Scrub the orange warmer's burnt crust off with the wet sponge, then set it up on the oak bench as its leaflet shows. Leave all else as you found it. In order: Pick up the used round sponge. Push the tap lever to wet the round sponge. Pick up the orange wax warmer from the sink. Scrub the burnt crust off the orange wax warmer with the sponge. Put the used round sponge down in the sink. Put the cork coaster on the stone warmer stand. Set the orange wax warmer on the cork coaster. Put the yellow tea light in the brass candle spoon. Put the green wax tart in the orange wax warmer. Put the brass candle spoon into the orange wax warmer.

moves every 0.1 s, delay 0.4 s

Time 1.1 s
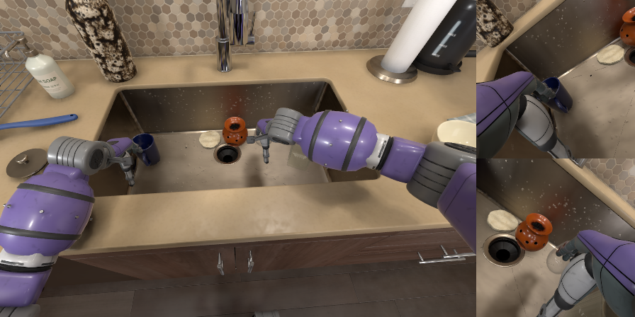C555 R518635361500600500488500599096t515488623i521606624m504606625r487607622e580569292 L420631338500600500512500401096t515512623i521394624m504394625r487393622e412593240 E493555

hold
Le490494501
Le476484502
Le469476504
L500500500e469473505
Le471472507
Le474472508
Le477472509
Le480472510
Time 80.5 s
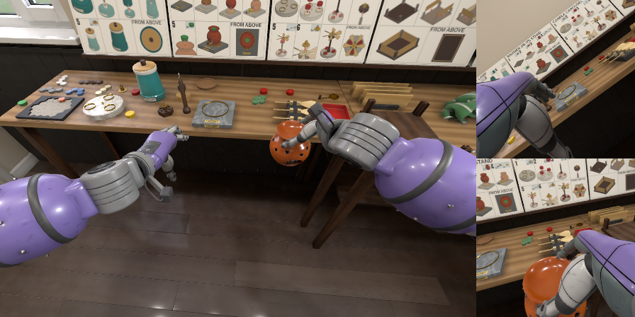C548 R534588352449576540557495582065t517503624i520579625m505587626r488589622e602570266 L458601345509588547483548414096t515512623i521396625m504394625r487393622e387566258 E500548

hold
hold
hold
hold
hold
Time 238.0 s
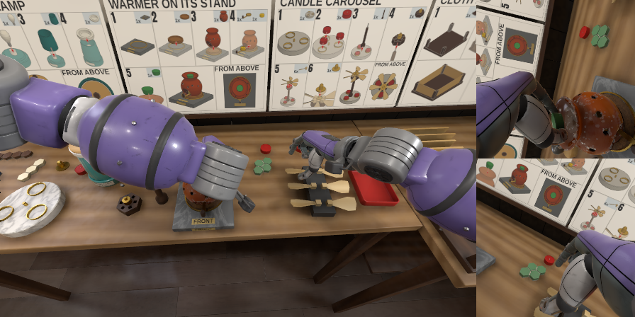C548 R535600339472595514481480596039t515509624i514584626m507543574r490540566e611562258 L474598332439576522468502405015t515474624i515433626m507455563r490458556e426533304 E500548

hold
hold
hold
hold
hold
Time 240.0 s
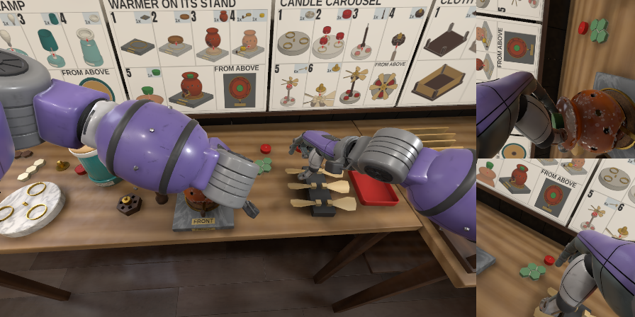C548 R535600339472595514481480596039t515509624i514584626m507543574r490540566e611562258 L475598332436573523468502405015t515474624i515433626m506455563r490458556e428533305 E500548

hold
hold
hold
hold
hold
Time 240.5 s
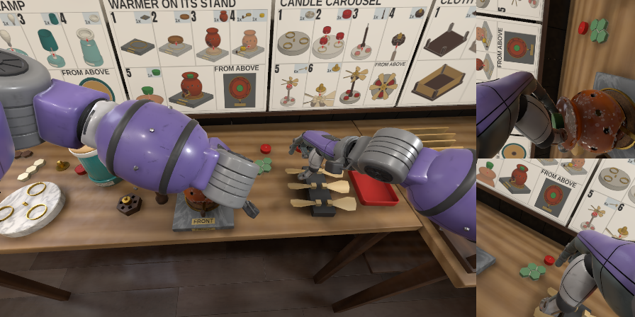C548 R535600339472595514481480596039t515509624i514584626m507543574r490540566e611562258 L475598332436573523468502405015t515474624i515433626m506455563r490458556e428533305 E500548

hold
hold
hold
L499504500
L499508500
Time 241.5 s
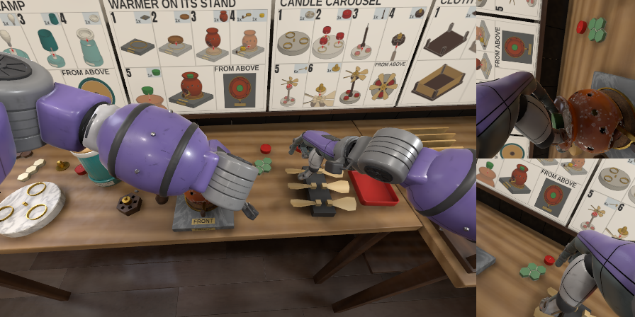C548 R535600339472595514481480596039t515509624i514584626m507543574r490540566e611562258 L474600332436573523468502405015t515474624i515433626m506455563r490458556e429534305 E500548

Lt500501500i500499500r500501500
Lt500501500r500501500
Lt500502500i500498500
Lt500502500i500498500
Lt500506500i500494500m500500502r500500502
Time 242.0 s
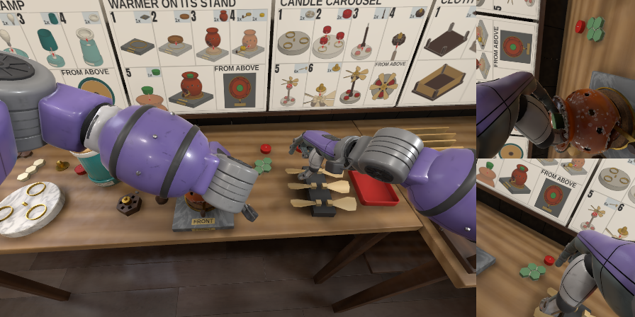C548 R535600338472595514481480596039t515509624i514584626m507543574r490540566e611562258 L474601332436573523468502405016t515475624i515432626m506455563r490457556e429534305 E500548

Lt500507500m500501506r500501505
Lm500500506r500501505
Lt501507500m500500506r500501506
Lt501507501i500497500m500500506r500501505
Lt501508501i500496500m500501504r500501504
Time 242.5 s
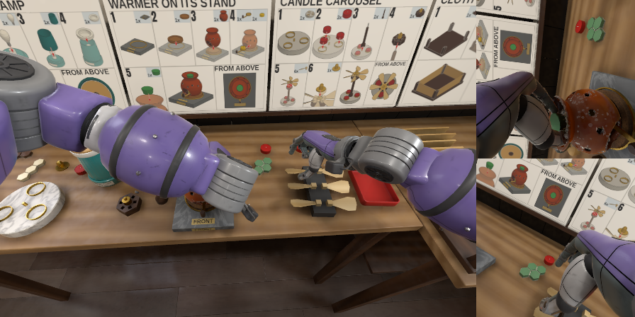C548 R535600338472595514481480596039t515509624i514584626m507543574r490540566e611562258 L474601332436573523468502405020t515477624i515429626m506456565r490458558e429534305 E500548

L500499500t501508501m500500503r500500503
L500491500t501509501i500495500
L500482499500500499500t501510500i500493500r500500501
L499477499500499497500t501514500i500491500
L497475499499497493500t500508500i500491500
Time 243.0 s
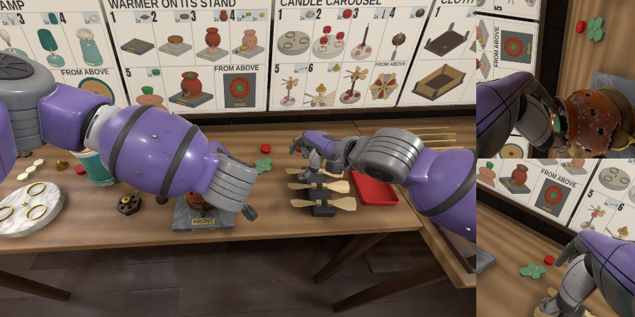C548 R535600338472595514481480596039t515509624i514584626m507543574r490540566e611562258 L474600332436573523468502405021t515479624i515428625m507457573r490460565e429534305 E500548

L496477499498496489500t499503500i500494500e480487493
L494480499498495486500t499498500e476489490
L494482498498494484500e473493488
L493482498498493483500e472495486
L493482498498493483500
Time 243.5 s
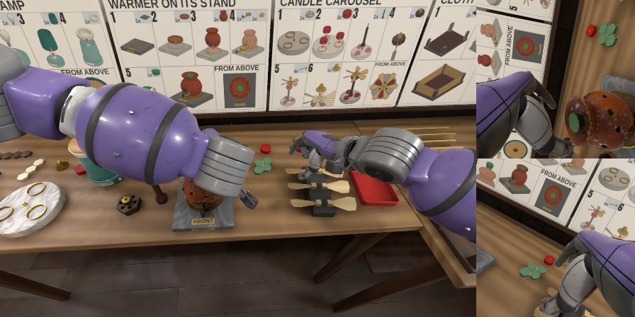C548 R535600338472595514481480596039t515509624i514584626m507543574r490540566e611562258 L474590331443579520471504404042t515493625i515416625m507456574r490460566e422528303 E500548

L492483498498494483500
L490483498498494483500
L487484498498494483500
L485485497498494483500
L483486497498493483500
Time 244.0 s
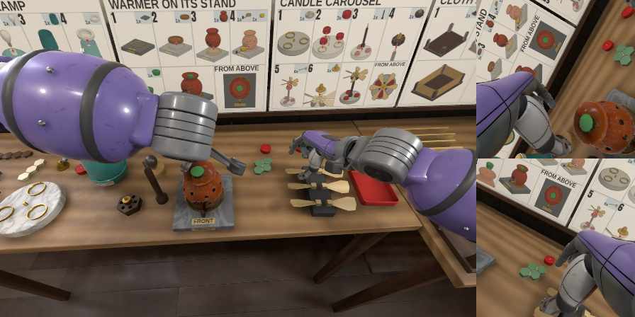C548 R535601339472595514481480596039t515509624i514584626m507543574r490540566e611562258 L471582330464592513483507402040t515491625i515415625m507456574r490460566e411526297 E500548

L480486496498493483500
L477487496498494484500
L475488496498494483500
L476488496498494483500
L478489496498495485500
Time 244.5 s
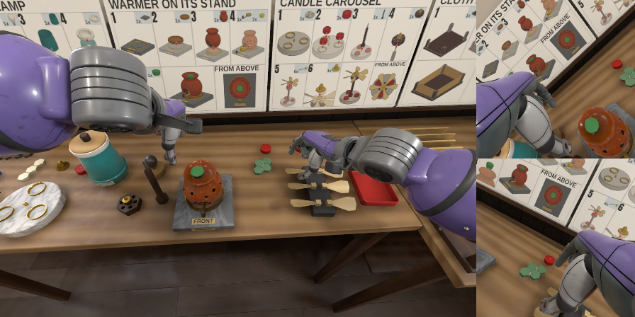C548 R535601339472595514481480596039t515509624i514584626m507543574r490540566e611562258 L464573328497600507498507400040t515491625i515415625m507456574r490460566e391526281 E500548

L483491497499496489500
L490495499499497494500
hold
L500500501500500500500
hold
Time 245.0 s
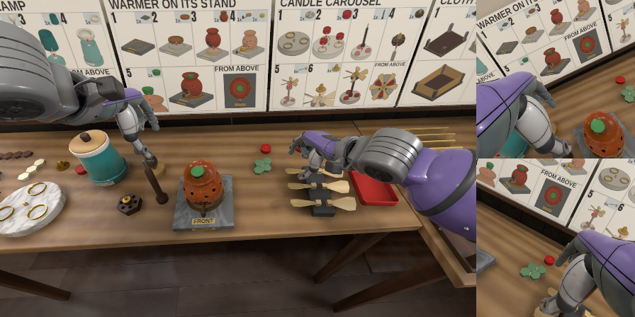C548 R535601339472595514481480596039t515509624i514584626m507543574r490540566e611562258 L454567326523597505509503400040t515491625i515415625m507456574r490460566e378528262 E500548

hold
hold
hold
hold
hold
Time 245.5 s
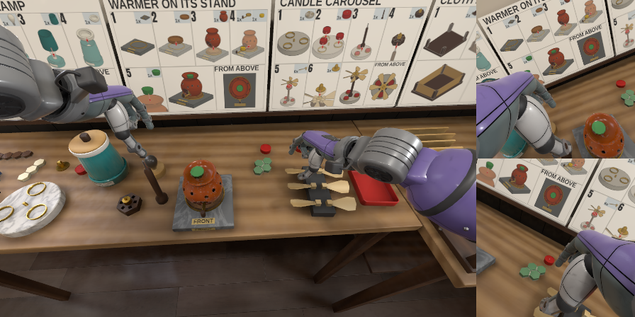C548 R535601339472595514481480596039t515509624i514584626m507543574r490540566e611562258 L453567326525597505510502401040t515491625i515415625m507456574r490460566e378528261 E500548

hold
hold
hold
hold
hold
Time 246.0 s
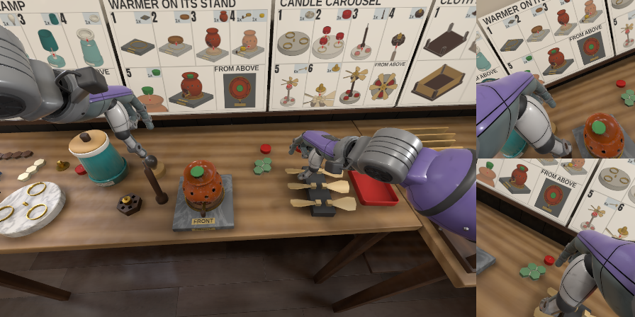C548 R535601339472595514481480596039t515509624i514584626m507543574r490540566e611562258 L453567326525597505510502401040t515491625i515415625m507456574r490460566e378528261 E500548

hold
hold
hold
hold
hold
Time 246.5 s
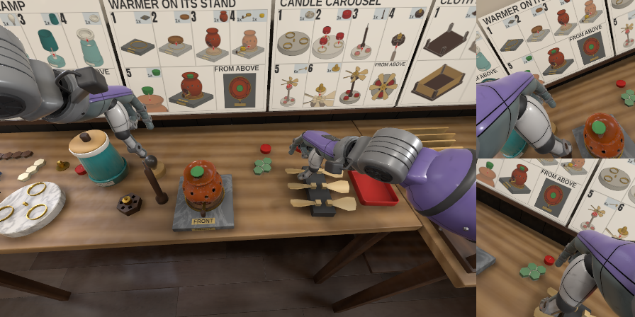C548 R535601339472595514481480596039t515509624i514584626m507543574r490540566e611562258 L453567326525597505510502401040t515491625i515415625m507456574r490460566e378528261 E500548

hold
hold
hold
hold
hold
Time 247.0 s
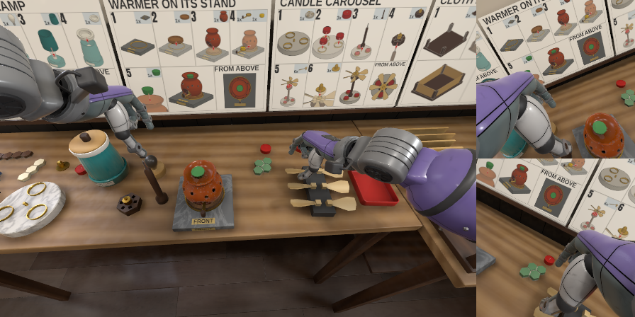C548 R535601339472595514481480596039t515509624i514584626m507543574r490540566e611562258 L453567326525597505510502401040t515491625i515415625m507456574r490460566e378528261 E500548

hold
hold
hold
hold
hold
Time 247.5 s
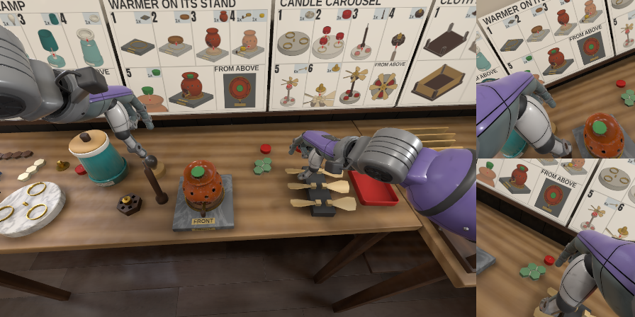C548 R535601339472595514481480596039t515509624i514584626m507543574r490540566e611562258 L453567326525597505510502401040t515491625i515415625m507456574r490460566e378528261 E500548

hold
hold
hold
hold
hold
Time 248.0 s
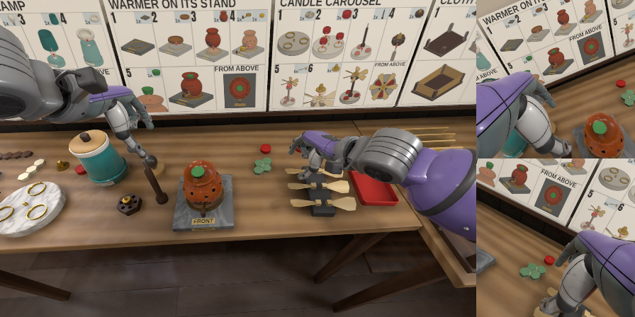C548 R535601339472595514481480596039t515509624i514584626m507543574r490540566e611562258 L453567326525597505510502401040t515491625i515415625m507456574r490460566e378528261 E500548

hold
hold
hold
hold
hold
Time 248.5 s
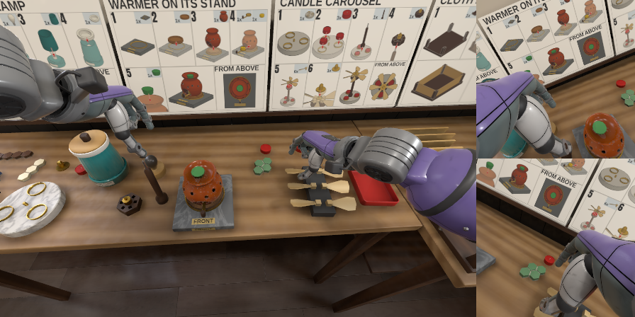C548 R535601339472595514481480596039t515509624i514584626m507543574r490540566e611562258 L453567326525597505510502401040t515491625i515415625m507456574r490460566e378528261 E500548

hold
hold
hold
hold
hold
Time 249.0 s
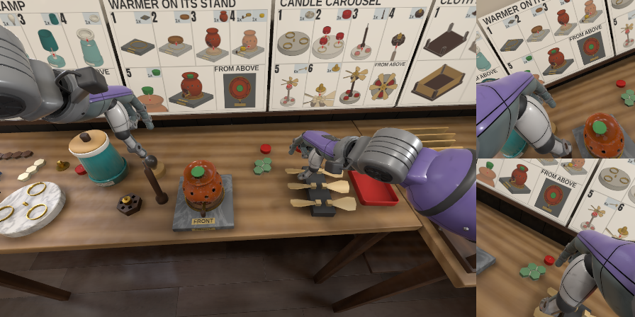C548 R535601339472595514481480596039t515509624i514584626m507543574r490540566e611562258 L453567326525597505510502401040t515491625i515415625m507456574r490460566e378528261 E500548

hold
hold
hold
hold
hold
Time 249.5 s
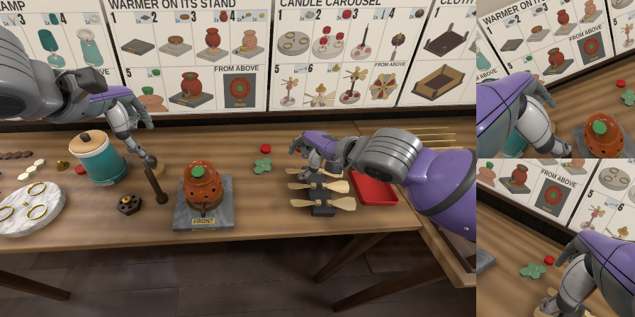C548 R535601339472595514481480596039t515509624i514584626m507543574r490540566e611562258 L453567326525597505510502401040t515491625i515415625m507456574r490460566e378528261 E500548

hold
hold
hold
hold
hold
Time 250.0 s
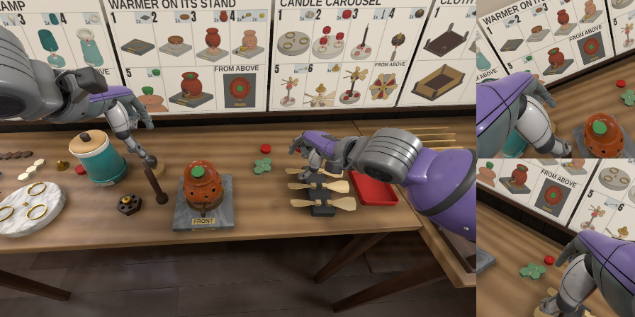C548 R535601339472595514481480596039t515509624i514584626m507543574r490540566e611562258 L453567326525597505510502401040t515491625i515415625m507456574r490460566e378528261 E500548

hold
hold
hold
hold
hold
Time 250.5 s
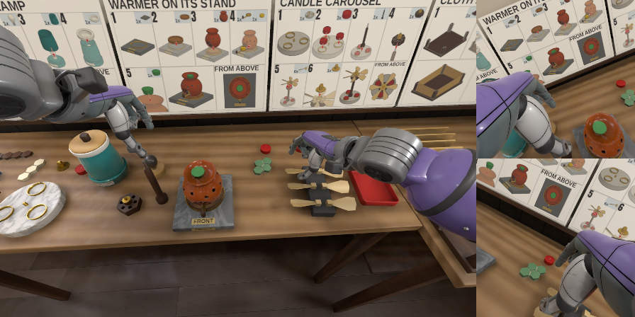C548 R535601339472595514481480596039t515509624i514584626m507543574r490540566e611562258 L453567326525597505510502401040t515491625i515415625m507456574r490460566e378528261 E500548

hold
hold
hold
hold
hold
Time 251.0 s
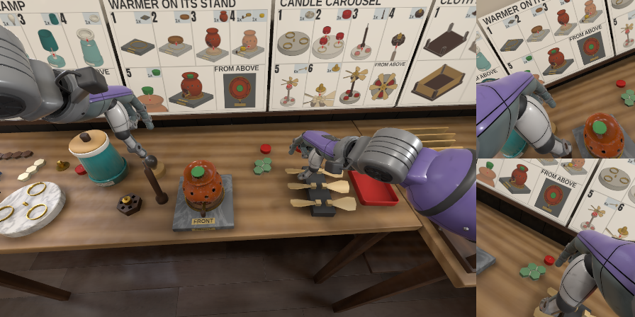C548 R535601339472595514481480596039t515509624i514584626m507543574r490540566e611562258 L453567326525597505510502401040t515491625i515415625m507456574r490460566e378528261 E500548

hold
hold
hold
hold
hold
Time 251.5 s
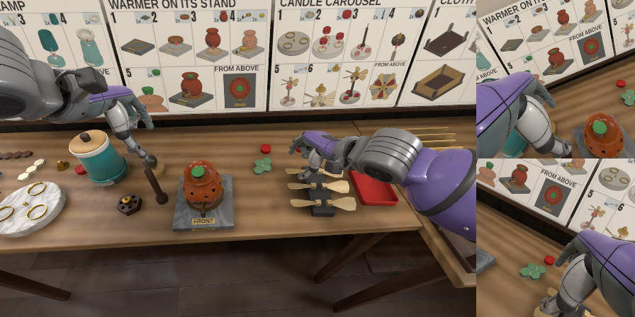C548 R535601339472595514481480596039t515509624i514584626m507543574r490540566e611562258 L453567326525597505510502401040t515491625i515415625m507456574r490460566e378528261 E500548

hold
hold
hold
hold
hold
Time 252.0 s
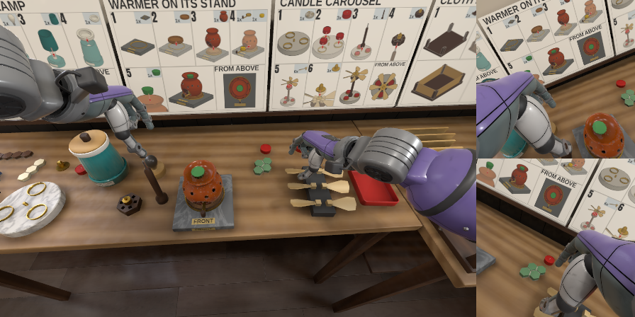C548 R535601339472595514481480596039t515509624i514584626m507543574r490540566e611562258 L453567326525597505510502401040t515491625i515415625m507456574r490460566e378528261 E500548

hold
hold
hold
hold
hold
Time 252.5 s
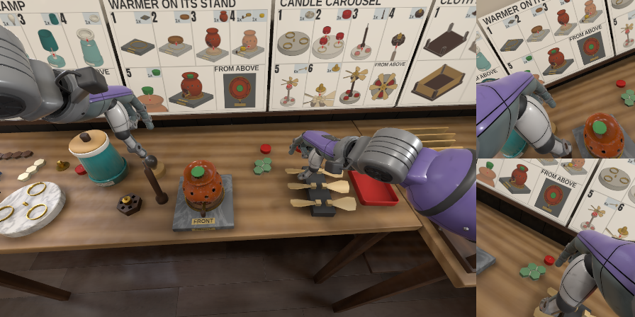C548 R535601339472595514481480596039t515509624i514584626m507543574r490540566e611562258 L453567326525597505510502401040t515491625i515415625m507456574r490460566e378528261 E500548

hold
hold
hold
hold
hold
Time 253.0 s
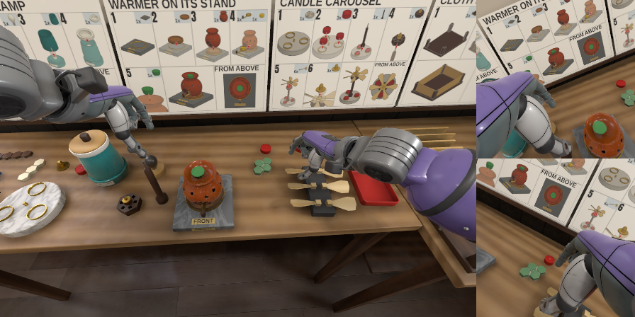C548 R535601339472595514481480596039t515509624i514584626m507543574r490540566e611562258 L453567326525597505510502401040t515491625i515415625m507456574r490460566e378528261 E500548

hold
hold
hold
hold
hold
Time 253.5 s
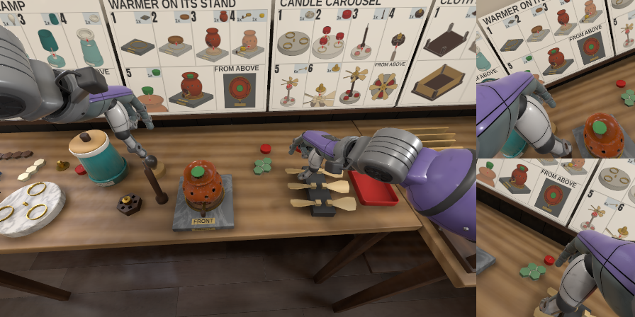C548 R535601339472595514481480596039t515509624i514584626m507543574r490540566e611562258 L453567326525597505510502401040t515491625i515415625m507456574r490460566e378528261 E500548

done
